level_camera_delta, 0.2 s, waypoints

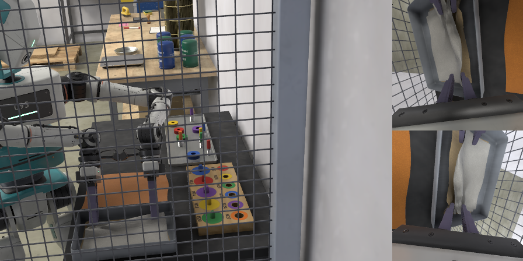R -355 869 1334, 5 87 -49, 9 -50 -86, 22. L -169 869 1354, 5 87 -49, -10 49 86, 22. Base. Camera 1756, -2 40 92, 100 5 0

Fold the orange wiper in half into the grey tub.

R500496501501500501500 L500496503500501500500 B500500500
